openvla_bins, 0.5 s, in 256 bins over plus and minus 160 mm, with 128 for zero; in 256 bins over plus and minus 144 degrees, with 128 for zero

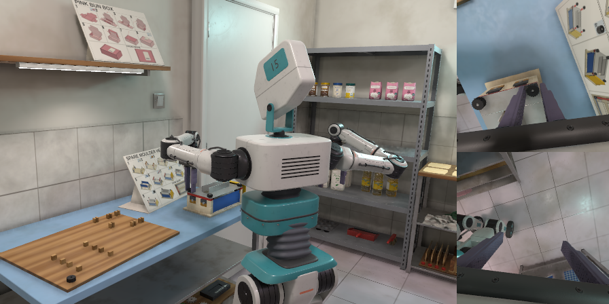R 494 149 1756, -3 98 19, 88 -7 47, 128. L -187 182 1811, -3 98 19, -73 -15 67, 32. Base. Camera 635, 3 -98 -19

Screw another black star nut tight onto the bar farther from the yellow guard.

128 128 128 128 128 128 255 128 128 128 130 76 118 64 128 128 128
